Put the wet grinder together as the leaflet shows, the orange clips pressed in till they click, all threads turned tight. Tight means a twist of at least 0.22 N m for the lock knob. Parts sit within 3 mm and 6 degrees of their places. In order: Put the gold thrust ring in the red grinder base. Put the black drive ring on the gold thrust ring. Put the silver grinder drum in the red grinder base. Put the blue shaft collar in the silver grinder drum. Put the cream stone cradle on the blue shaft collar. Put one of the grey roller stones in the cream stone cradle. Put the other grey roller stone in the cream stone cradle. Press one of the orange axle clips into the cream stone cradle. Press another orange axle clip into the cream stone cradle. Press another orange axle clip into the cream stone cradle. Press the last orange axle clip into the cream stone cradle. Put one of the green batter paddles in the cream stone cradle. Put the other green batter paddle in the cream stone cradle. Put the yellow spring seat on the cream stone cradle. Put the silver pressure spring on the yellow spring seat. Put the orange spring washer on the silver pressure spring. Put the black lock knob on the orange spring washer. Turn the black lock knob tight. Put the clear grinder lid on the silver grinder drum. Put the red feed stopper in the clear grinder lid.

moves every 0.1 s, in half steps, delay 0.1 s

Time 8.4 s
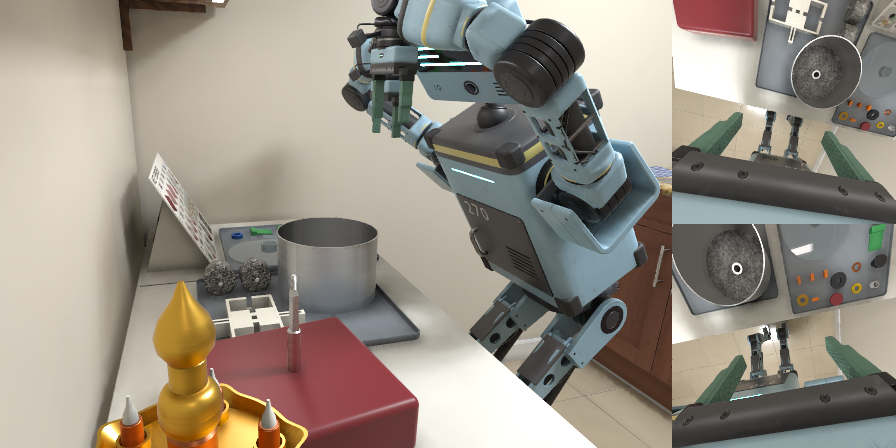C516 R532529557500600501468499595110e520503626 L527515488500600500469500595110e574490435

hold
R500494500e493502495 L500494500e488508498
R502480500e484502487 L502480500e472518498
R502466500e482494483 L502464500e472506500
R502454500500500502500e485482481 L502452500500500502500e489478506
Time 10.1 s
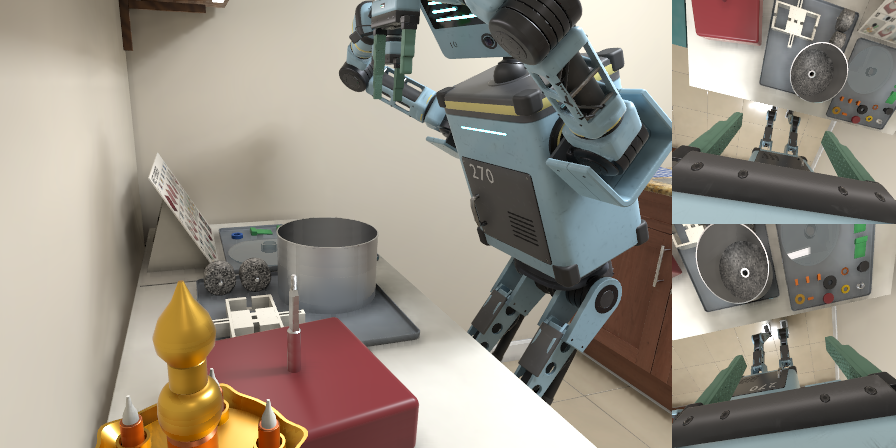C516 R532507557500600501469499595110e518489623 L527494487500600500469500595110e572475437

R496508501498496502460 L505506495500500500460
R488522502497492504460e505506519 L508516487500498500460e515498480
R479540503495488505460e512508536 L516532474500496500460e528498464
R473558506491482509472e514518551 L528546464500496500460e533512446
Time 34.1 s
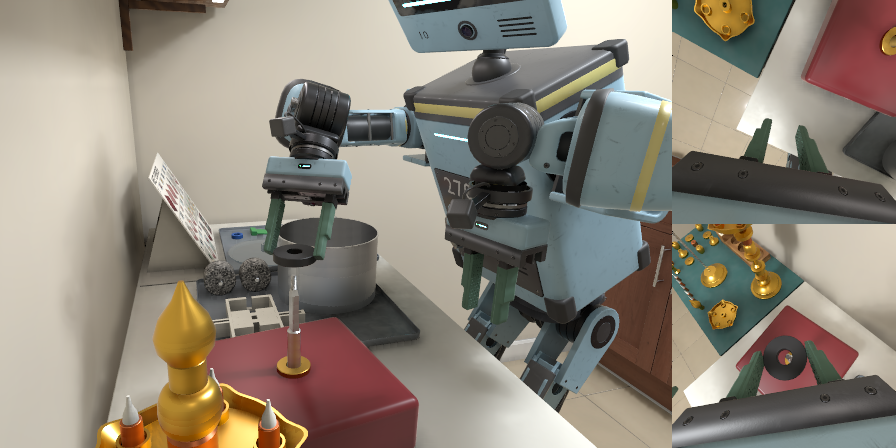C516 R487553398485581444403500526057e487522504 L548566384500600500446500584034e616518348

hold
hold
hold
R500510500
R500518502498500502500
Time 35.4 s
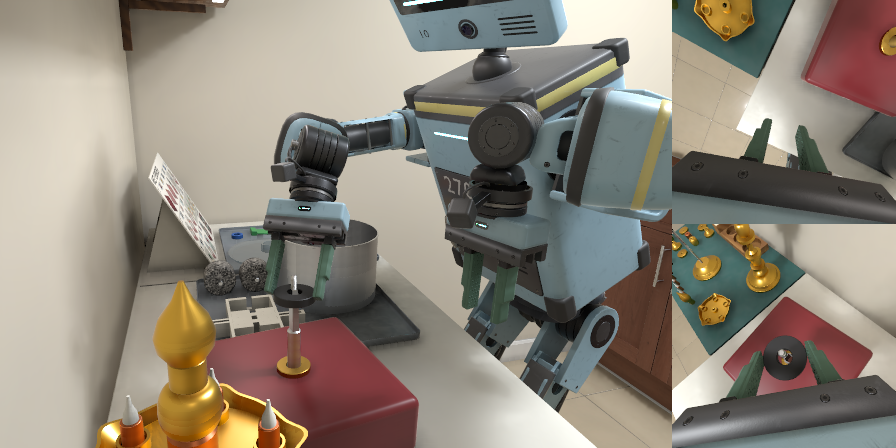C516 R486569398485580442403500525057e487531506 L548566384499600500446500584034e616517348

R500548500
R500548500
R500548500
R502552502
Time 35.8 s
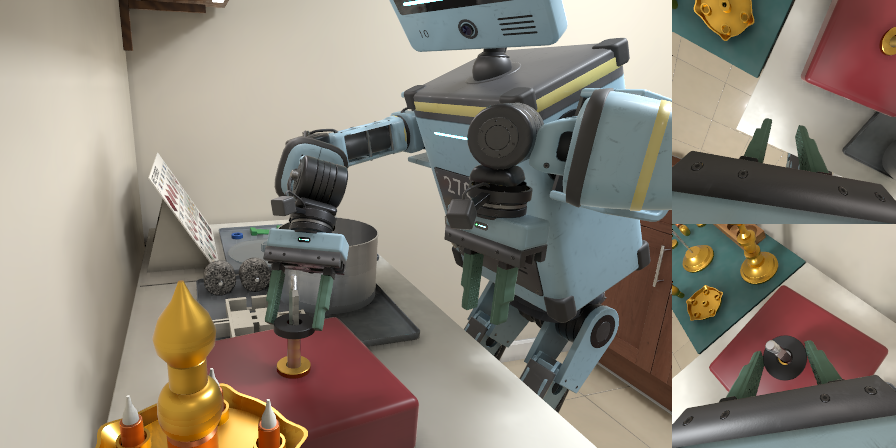C516 R486581398485580442403500525057e488539507 L548566384500600500446500584034e616517348

R501546504e502518500
R501538504
R501526504
R501516504
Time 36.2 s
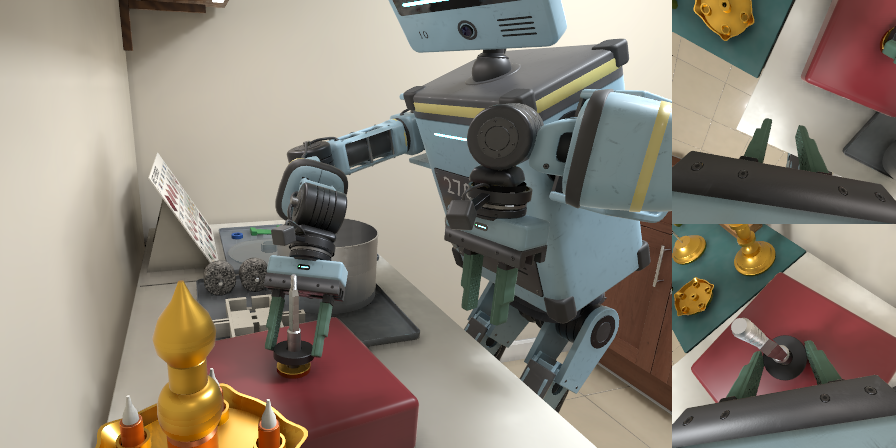C516 R486590398485580442403500525057e489542507 L548567384500600500446500584034e616518348

hold
R501504504
hold
hold
R501502504502500498511
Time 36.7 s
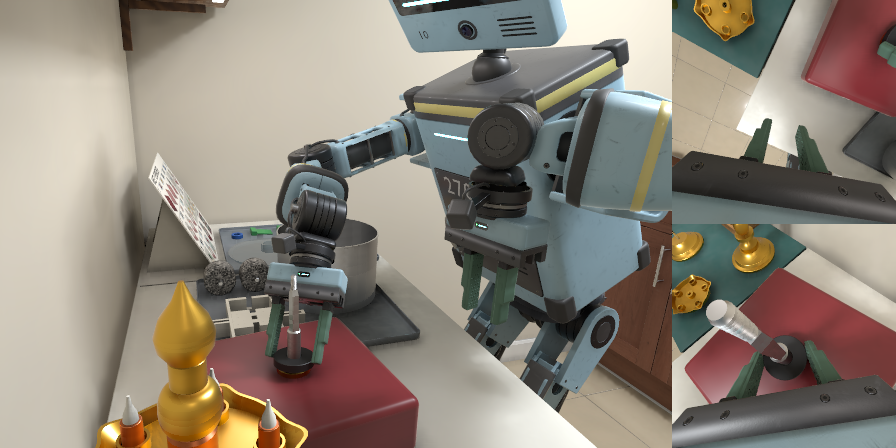C516 R486592398485580442403500525057e489543507 L548566384500600500446500584034e616517348

hold
R500500502500500500500
hold
R501496504
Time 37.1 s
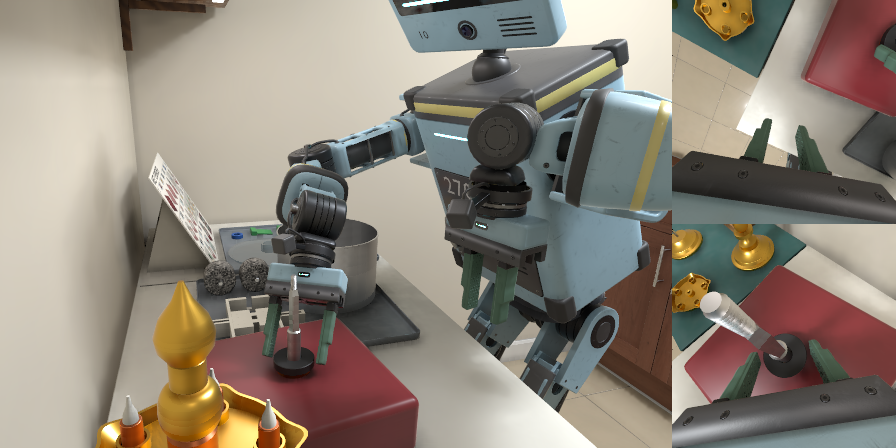C516 R486592399485580442403500525068e489543507 L548566384500600500446500584034e616517348

R504492513
R507482530
R511472548
R510464566502504498500 L497500506
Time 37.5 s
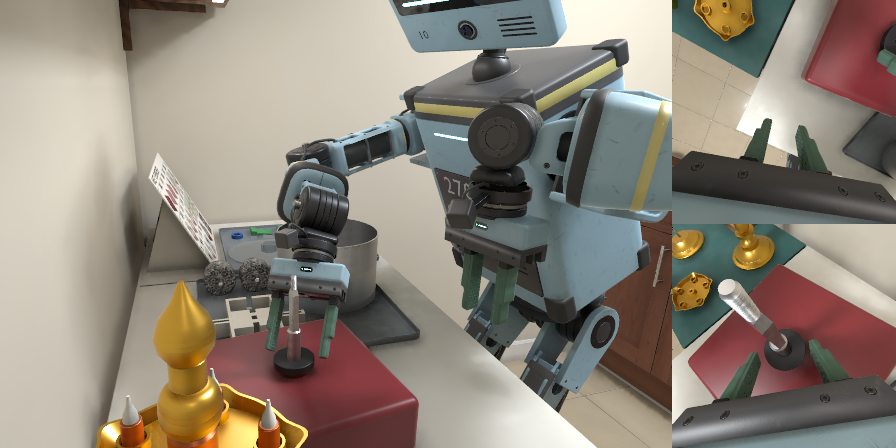C516 R487590402485580442403500525068e487543510 L548566384500600500446500584034e616517348

R505460584507510495500e468474562 L494500513
R499454597509516491495e469466568 L489502531500502500500
R495450607512520488500e472466573 L482502550
R494450613514524488495e476466575 L471502568500504500500
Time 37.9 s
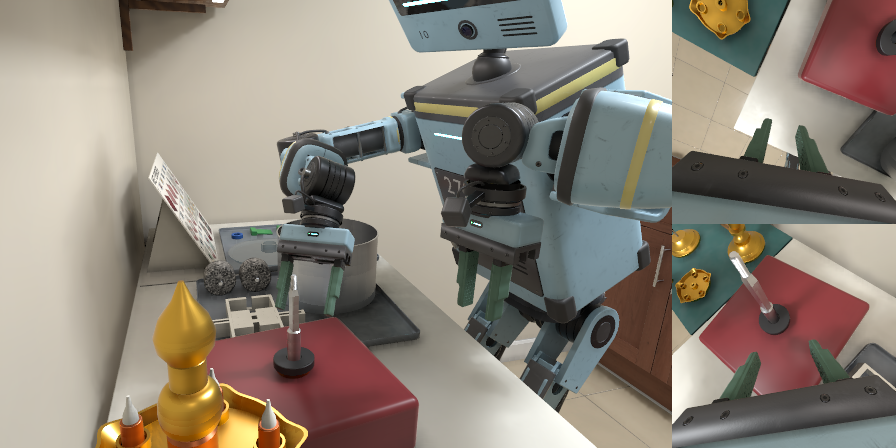C516 R489581419484583446405502532065e481538524 L547567388500600500446499584034e613517348

R494454616516524488495e480468576 L464504587500506500500
R493462618516524486495e485470581 L460504599500506500500
R493472622516524486495e491476586 L457504605500504500500
R494482627516524488495e498482591 L457504607500504500500
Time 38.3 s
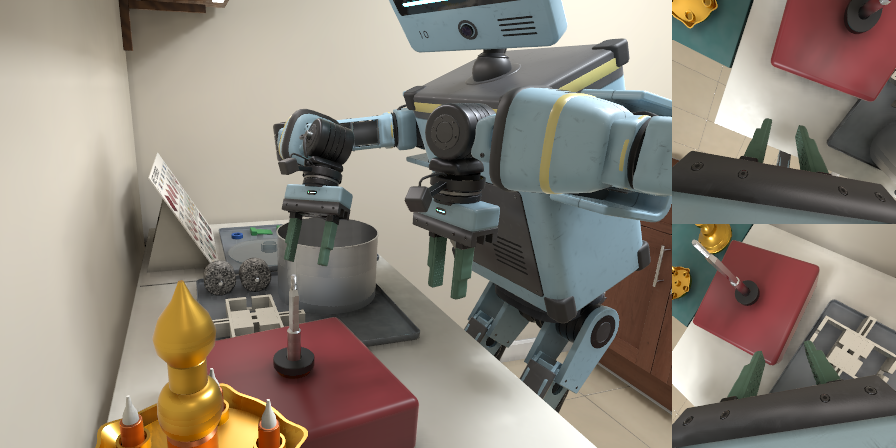C516 R488570448483590459414507551053e476530546 L538567409500600500450500586034e585512351

R496494627516526488495e503486596 L457504609500506500500
R496498627514526486495e511488597 L457502609502506500500
R496502627514526486495e517492600 L457504607502506500500
R496504627516526486495e524492603 L457504607500506500500
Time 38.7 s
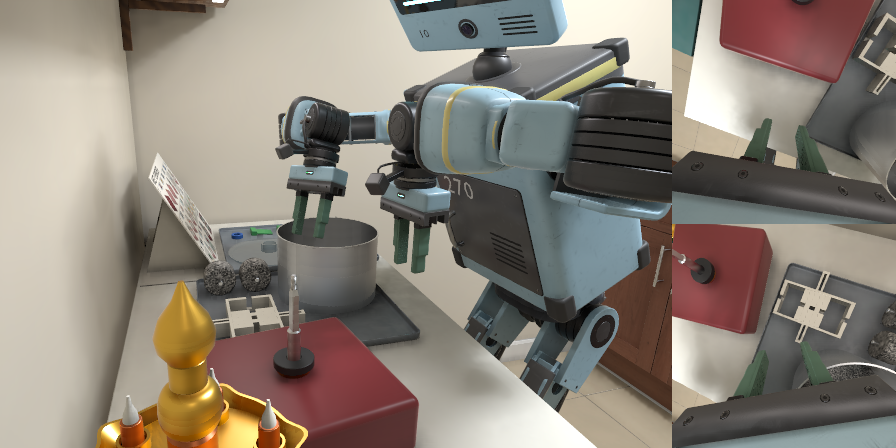C516 R487569472484594471425508565045e477528562 L530568430500600500453500588034e564510361

R496504629516526486495 L457502607500506500500
R496502627516526486495 L457502607502506500500
R496504627516526486496 L457506607502506500500
R496502625514524488500 L457504605500506500500
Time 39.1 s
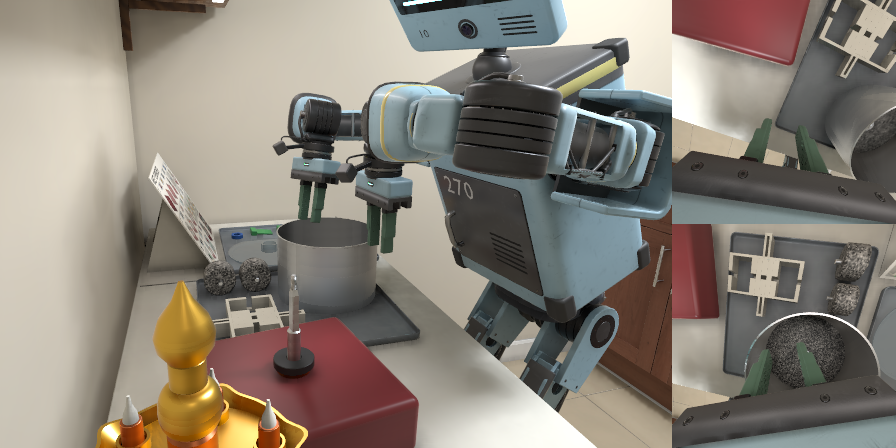C516 R487569500489598484440506579035e485526585 L520569453500600500457500590034e543509380

R497502621514524488500 L459504603500506502500e446494597
R499502609514522488500 L463502593500506502500
R498502589512518490500 L470502574
R498502564509512493500 L477502553502502500500
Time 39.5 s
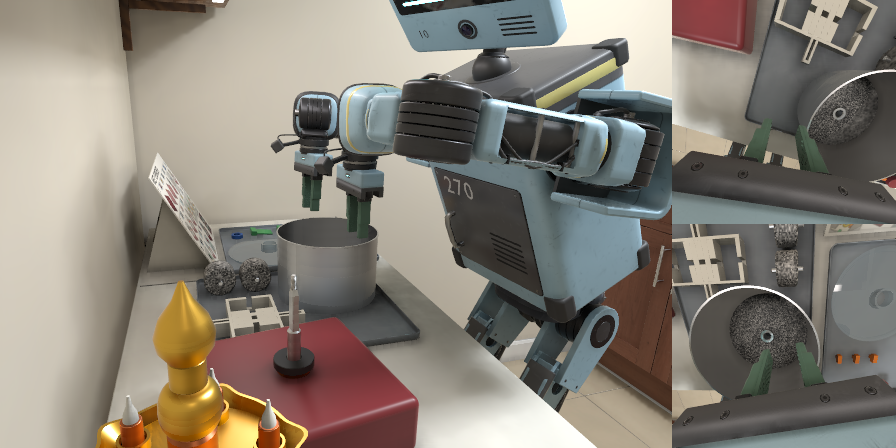C516 R487570529497600496457502590034e501524608 L511570478500600499461501592034e529509406

R498500540505508497500 L485502534502502500500
R499500522502504498500 L491500517
R501500508502502498500 L497500506
hold
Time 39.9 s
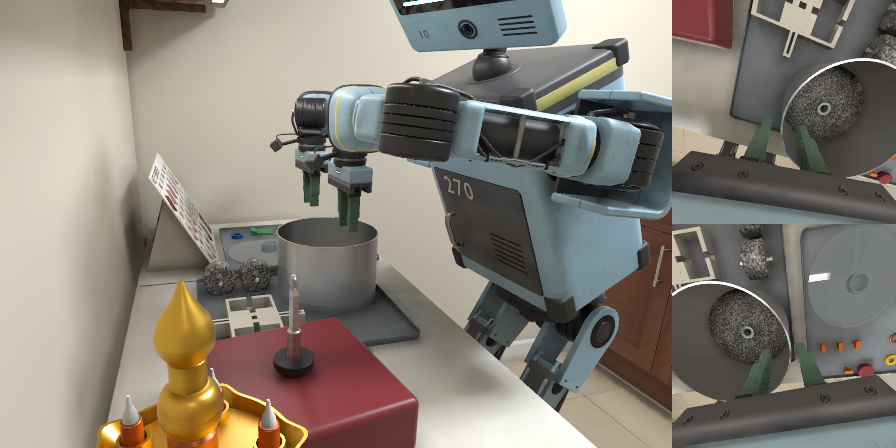C516 R486570537500600499461500592034e506524611 L508570485500600500462500592034e528510411

hold
R498500500
hold
hold
hold
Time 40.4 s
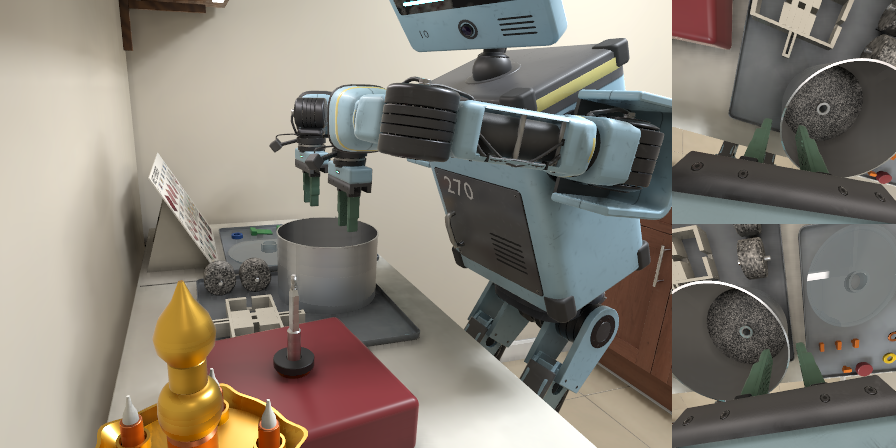C516 R486570538500600500462500592034e505524611 L508570485500600500462500592034e528510411

R500508502 L500508500
R499518504 L502518500
R499532506 L504534501
R499544508 L502546498
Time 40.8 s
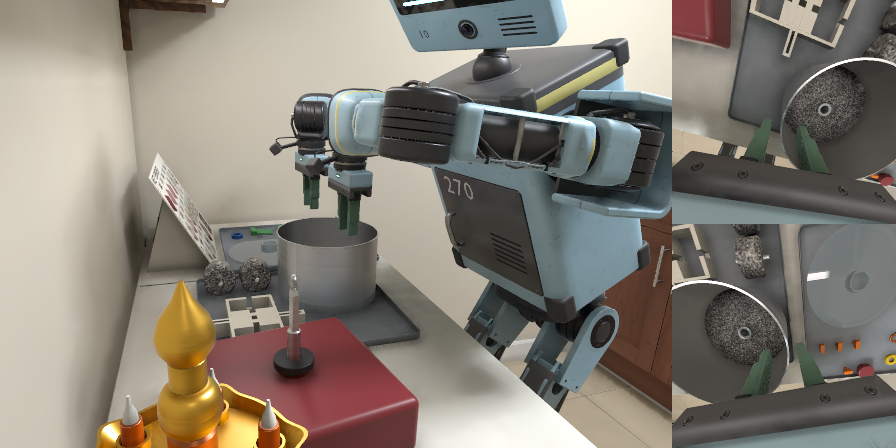C516 R486573538500600500462500592034e506524612 L508573485500600500462500592034e528511410

R499550506 L502552498
R500550502 L500550500
R500550500 L500550500
R500546500 L498548500
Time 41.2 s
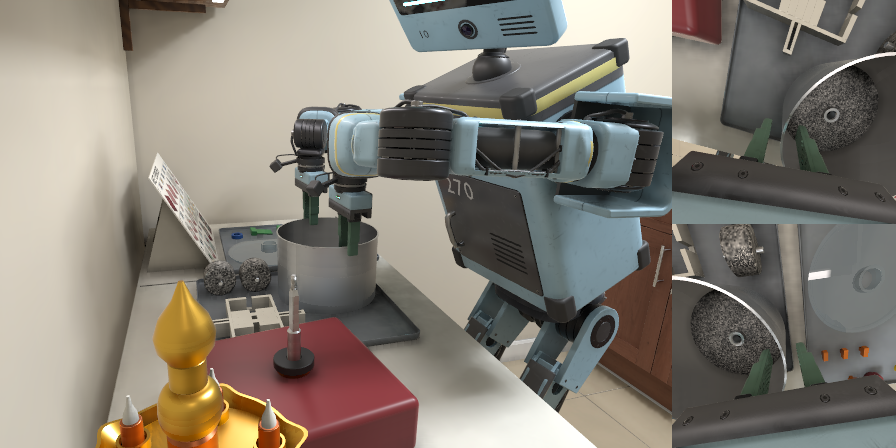C516 R486584539501600500462500592034e507526613 L508584484500600500462500592034e527517411

R500534500 L500536500
R500522500 L500522500
R500512500 L500510500
hold
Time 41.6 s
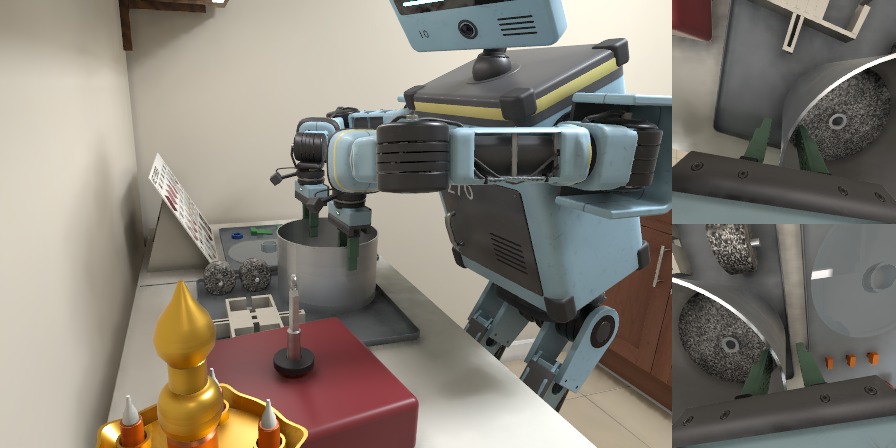C516 R486591539500600500462500592034e507529612 L509591484500600500462500592034e527522411

L500500500
R500498500500500502466 L500500500500500500466
hold
hold
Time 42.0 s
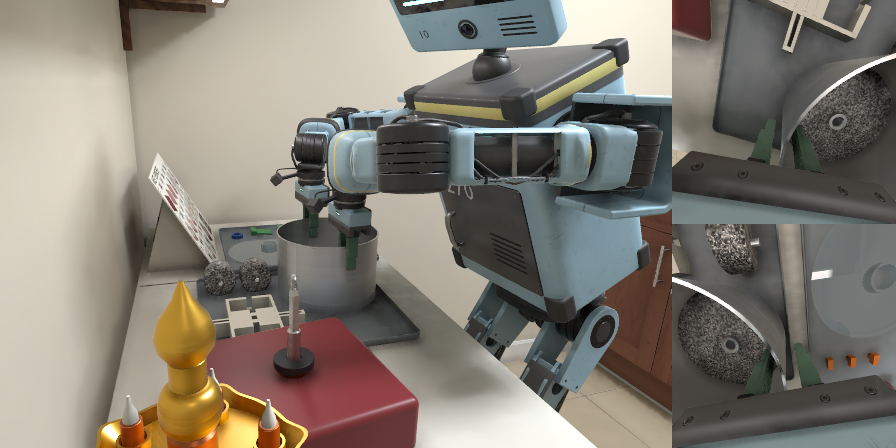C516 R486591539500600500462500592023e507529612 L508591484500600500462500592017e527522411

R500500500
R497500504500502500500
hold
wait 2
R498490502 L502490498
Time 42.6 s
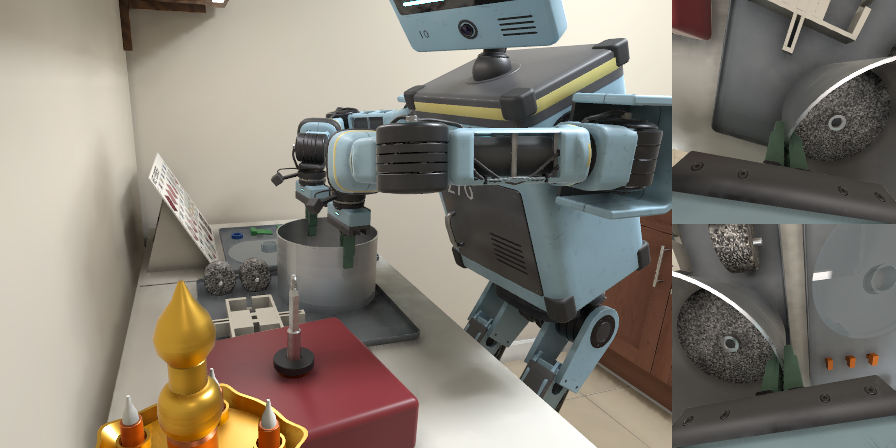C516 R486591539499600501460499592003e507529612 L508591484500600500461500592003e527522411

R498476502 L502476498
R497448504e505478505 L504448499
R496422501e503472505 L504422499
R496408497e498474498 L505410495
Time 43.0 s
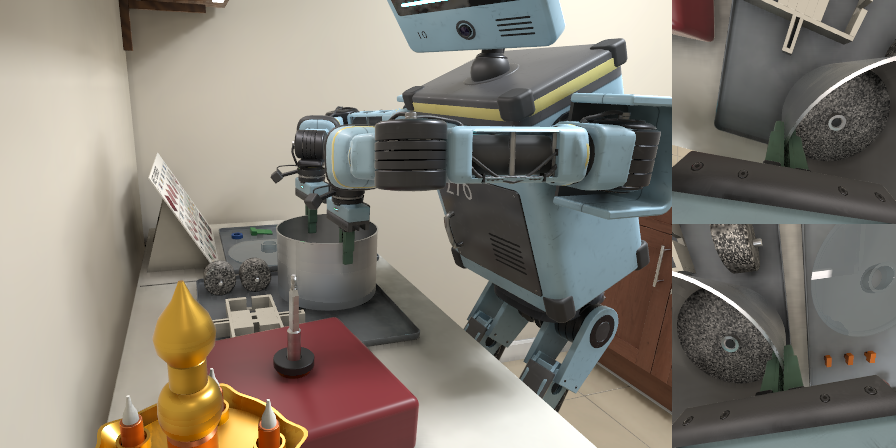C516 R486587539500600501460499592003e507527612 L508587485501600500461501592003e527520411

R495404493 L502406488
R491406478498506502500 L496408473502506502500
R488412464 L493414456e520448461
R484420445498508502500 L488422437500506502500e527454447
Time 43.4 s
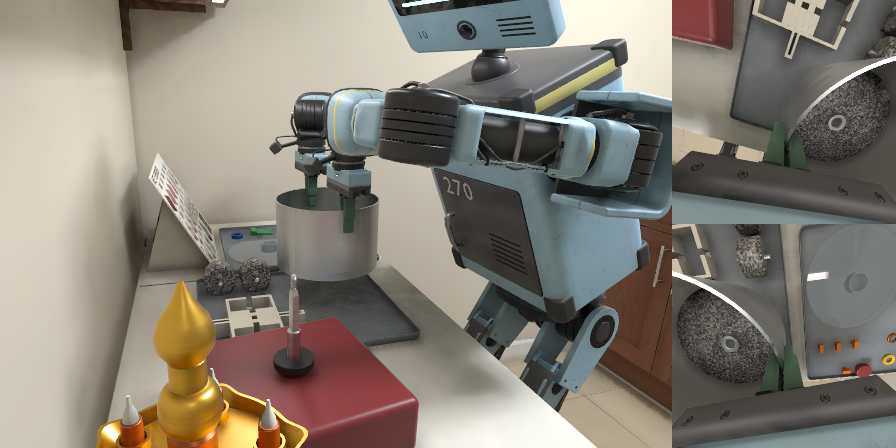C516 R486569537500600501461499592003e504523610 L507569482501600500461501592003e528511408

R482430432498510502500 L484430423500508502500
R482438424498510502500 L481440414500508502500
R482444422498510502500 L482446410500508502500
R482444420498510502500 L482446410500508502500
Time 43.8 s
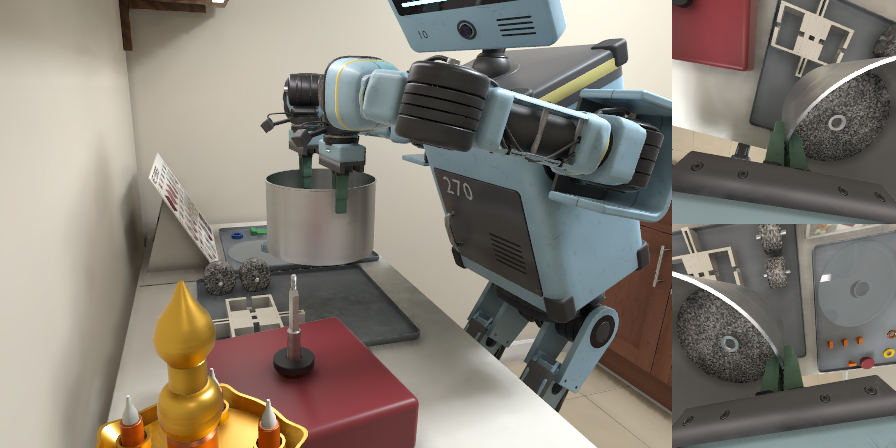C516 R483555520500600501464499593003e488519591 L502555465501600500465500594003e535503394

R482444420498510502500e462458419 L480446410500508502500
R482444420498510502500e472446423 L480446410500510502500
R482444420498510502500e481438428 L482446410
R482444422498510502500e488436425 L482444410500508502500
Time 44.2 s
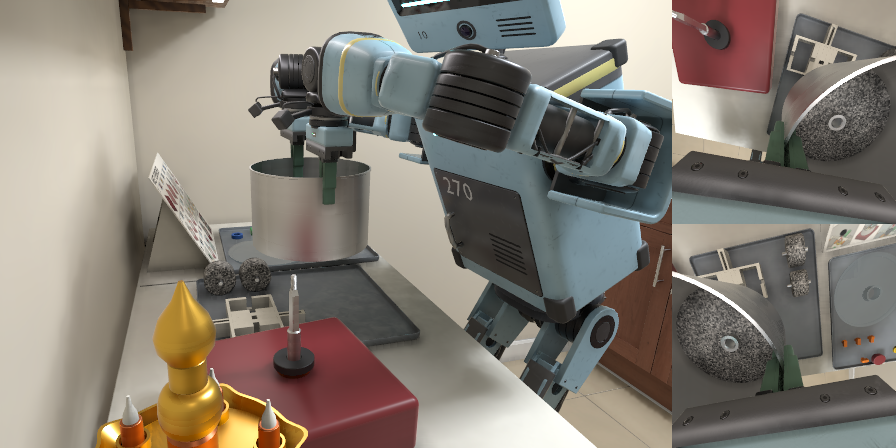C516 R480547504500600501468499595003e482512578 L497548449500600500468500595003e541502386

R482444422498510502500e490450423 L480446412500510502500
R482444422498510502500e496450422 L480444412500510502500e517490480
R480442422498510502500 L482444410500508500500
R480442422498510502500 L482444410500508502500
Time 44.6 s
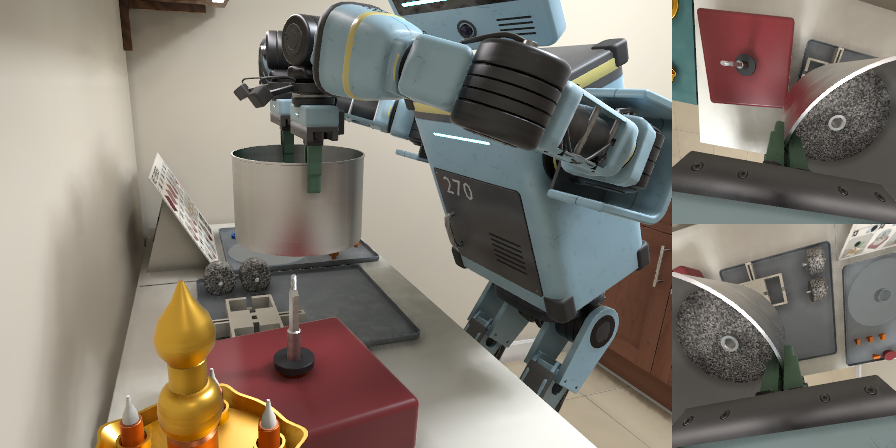C516 R476538486501600501471499596003e479501560 L492538430501600500472501596003e546500379

R482448422498510502500 L481450412500510500500
R483446428498510502500e517456428 L485448419500510502500
R485450441497510504500 L489452429500508502500
R490460460 L494460450500508502500e530434503
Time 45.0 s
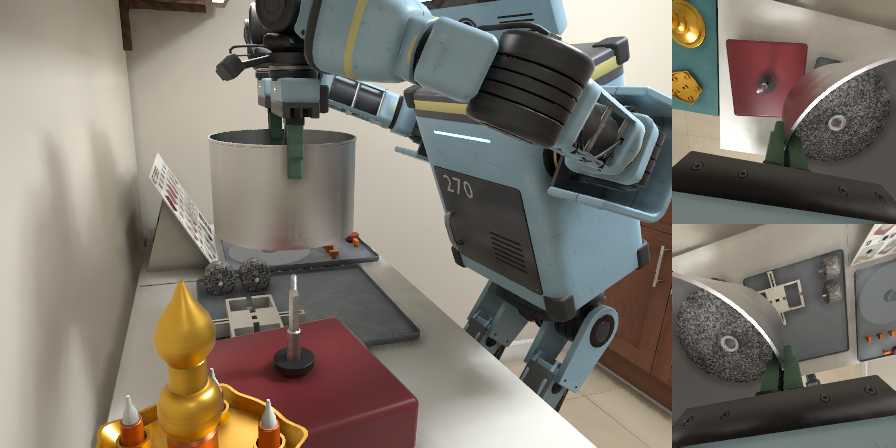C516 R472528467501600501475499597003e481493538 L486529410501600500475500597003e550499376

R491466478 L499466469
R495476493 L504476485
R495484503498506502500
hold
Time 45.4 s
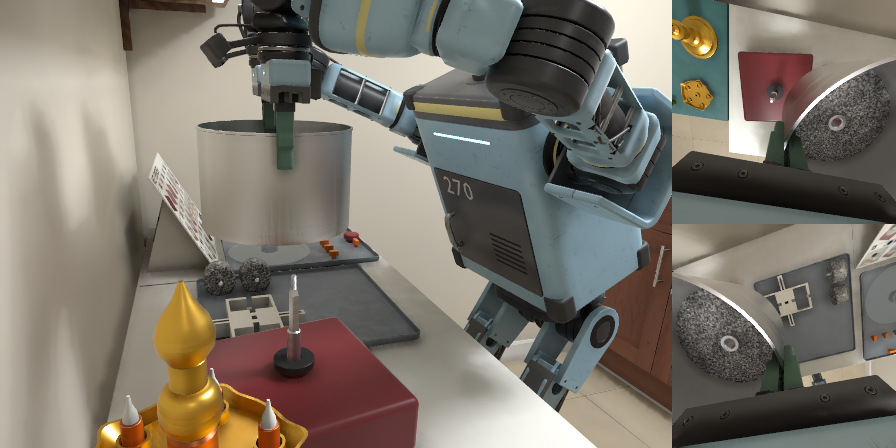C516 R472525462501600501476499597003e483491534 L484526405500600500477500597003e553491376

R495482505498506502500
R497482506
hold
hold
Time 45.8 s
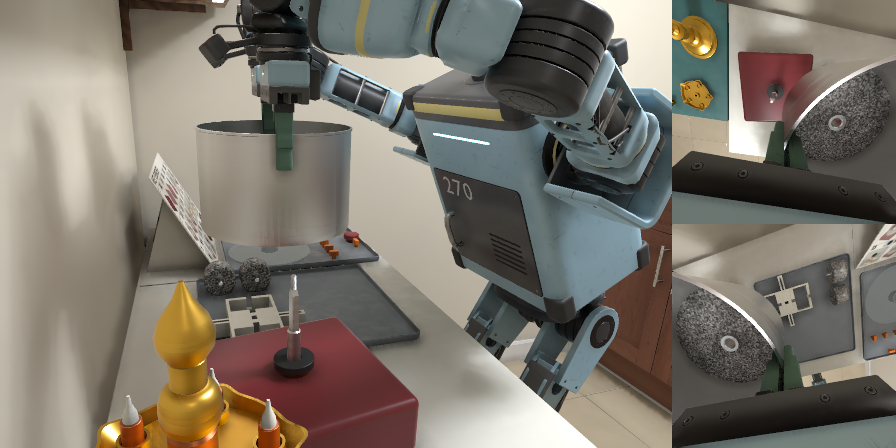C516 R471525462501600501476499597003e483491534 L484526404500600500477500597003e553491376

hold
R499484496 L508486487
R502484484 L512486476
R508484463 L519486454
